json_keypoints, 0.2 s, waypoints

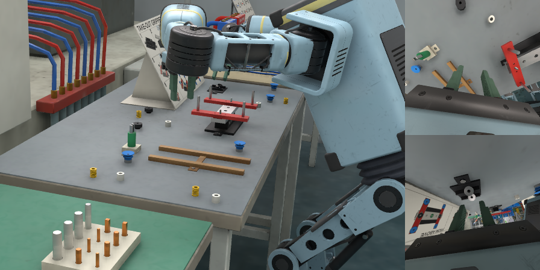R 591 -282 49, -20 74 -64, -96 -26 0, 31. L 392 296 133, 0 0 -100, -47 -88 1, 42. Base. Camera -472 1680 581, 47 -82 -32, -86 -51 6
{"right": {"points": [615.7, -371.1, 125.9, 616.2, -275.6, 48.9, 566.5, -289.1, 49.1]}, "left": {"points": [392.0, 296.4, 253.4, 376.9, 268.7, 133.6, 406.1, 323.2, 133.2]}, "base": [0.0, 0.0, 0.000]}

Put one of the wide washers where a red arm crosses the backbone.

{"right": {"points": [615.8, -371.2, 126.0, 616.3, -275.6, 49.0, 566.6, -289.1, 49.1]}, "left": {"points": [393.1, 299.2, 253.3, 377.8, 271.7, 133.4, 407.4, 325.9, 133.1]}, "base": [-0.2, 0.1, 0.000]}
